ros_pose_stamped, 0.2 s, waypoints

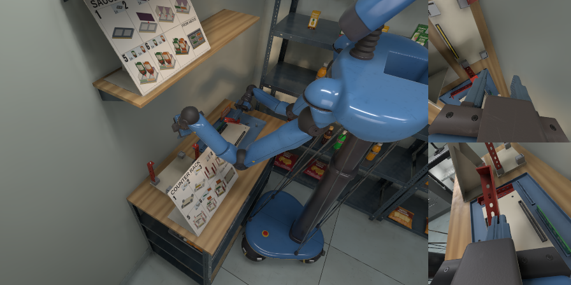R 541 -123 964, 4 88 -47, 96 -16 -23, 2. L 627 338 1171, 51 -21 -83, 72 -42 55, 46. Base. Camera 56 972 1984, 35 -59 -73, -85 -52 2
right_pose: {position: {x: 0.5412, y: -0.1225, z: 0.9635}, orientation: {x: -0.691, y: -0.507, z: -0.323, w: 0.403}}
right_gripper: {position: 0.0021}
left_pose: {position: {x: 0.6275, y: 0.3380, z: 1.1713}, orientation: {x: 0.825, y: 0.485, z: 0.174, w: 0.231}}
left_gripper: {position: 0.0464}
base: {forward: 0.0000, left: 0.0000, turn_left: 0.000}

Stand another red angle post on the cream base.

right_pose: {position: {x: 0.5518, y: -0.0910, z: 0.9750}, orientation: {x: -0.608, y: -0.564, z: -0.327, w: 0.454}}
right_gripper: {position: 0.0003}
left_pose: {position: {x: 0.6212, y: 0.2765, z: 1.1657}, orientation: {x: 0.858, y: 0.411, z: 0.155, w: 0.266}}
base: {forward: 0.0000, left: 0.0002, turn_left: 0.000}
